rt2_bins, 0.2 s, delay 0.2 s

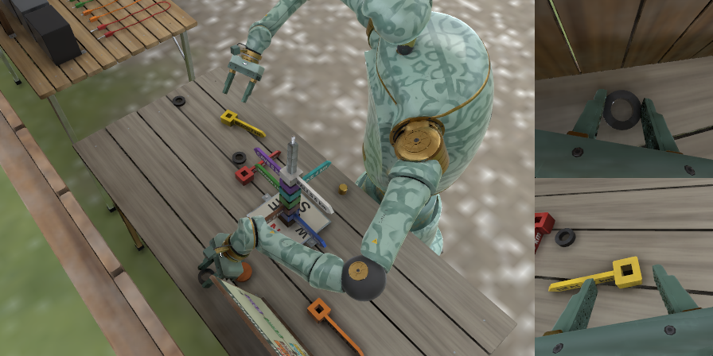R 566 -247 800, 41 62 -67, 83 -56 0, 68. L 625 388 761, 62 18 -76, 29 -96 0, 41. Base. Camera 457 874 1871, 0 -58 -81, -100 1 -1

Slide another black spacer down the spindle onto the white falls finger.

0 128 128 128 128 128 128 98 116 121 166 133 93 102 182 128 128 128
